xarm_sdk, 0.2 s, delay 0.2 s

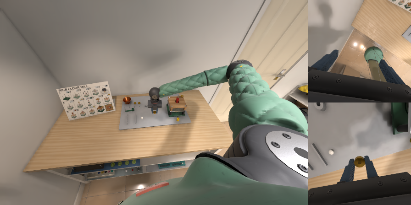R 645 -293 126, 1 0 -100, -43 -90 0, 27. L 588 556 633, 0 0 -100, 0 -100 0, 110. Base. Head -26 45. Camera 134 -35 811, 63 -31 -71, -44 -90 0
right.set_servo_cartesian([645.0, -293.3, 126.3, -179.8, -0.2, -25.6])
right.set_gripper_position(208)
left.set_servo_cartesian([588.1, 556.3, 633.0, 179.9, 0.0, 0.0])
left.set_gripper_position(850)
base.move(0.0, 0.0, 0.0)
head.move(-26.2, 44.6)

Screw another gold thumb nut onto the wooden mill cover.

right.set_servo_cartesian([633.3, -368.5, 162.0, -179.7, -0.1, -8.7])
right.set_gripper_position(1)
left.set_servo_cartesian([588.6, 556.8, 632.6, 179.9, 0.1, 0.0])
base.move(0.1, 0.0, 0.0)
